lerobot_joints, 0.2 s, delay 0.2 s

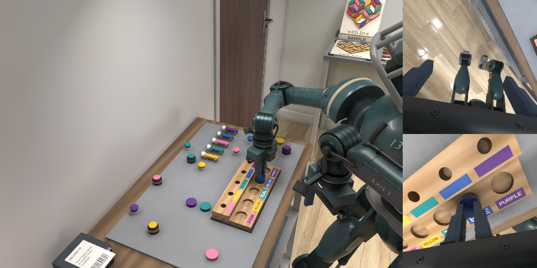R joints 38 68 -43 133 -105 100 -62, 324 -276 64, 0 0 -100, -89 -46 0, 13. L joints 117 43 -89 111 116 -101 71, 377 153 285, 0 0 -100, 0 -100 0, 110. Torso joints 384. Base. Camera 780 639 913, -22 -80 -56, -96 28 -3
{"right_j1.pos": 38.0, "right_j2.pos": 67.7, "right_j3.pos": -42.7, "right_j4.pos": 132.6, "right_j5.pos": -104.6, "right_j6.pos": 99.8, "right_j7.pos": -61.8, "right_grip.pos": 12, "left_j1.pos": 117.2, "left_j2.pos": 42.8, "left_j3.pos": -88.9, "left_j4.pos": 111.2, "left_j5.pos": 116.1, "left_j6.pos": -100.6, "left_j7.pos": 71.1, "left_grip.pos": 100, "t1.pos": 383.7, "forward.pos": 0.0, "left.pos": 0.0, "turn_left.pos": 0.0}

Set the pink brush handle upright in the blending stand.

{"right_j1.pos": 39.3, "right_j2.pos": 70.3, "right_j3.pos": -39.8, "right_j4.pos": 131.0, "right_j5.pos": -101.6, "right_j6.pos": 101.4, "right_j7.pos": -53.9, "right_grip.pos": 32, "left_j1.pos": 117.3, "left_j2.pos": 42.7, "left_j3.pos": -88.9, "left_j4.pos": 111.1, "left_j5.pos": 116.1, "left_j6.pos": -100.6, "left_j7.pos": 71.1, "left_grip.pos": 100, "t1.pos": 384.4, "forward.pos": 0.0, "left.pos": 0.2, "turn_left.pos": 0.0}
